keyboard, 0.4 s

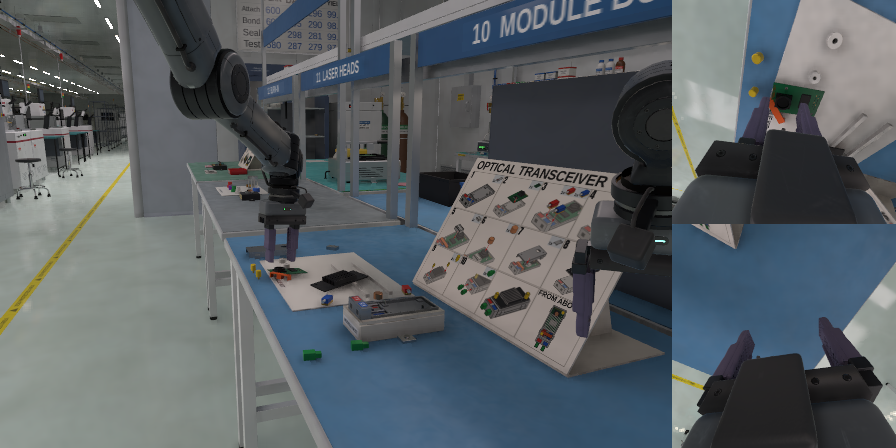R 295 195 435, 17 97 20, 85 -4 -52, 94. L -123 297 1052, -6 99 -9, 88 10 46, 40. Base. Camera 341, 0 21 98, 100 0 0

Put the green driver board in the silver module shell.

L> a1 f16 s2
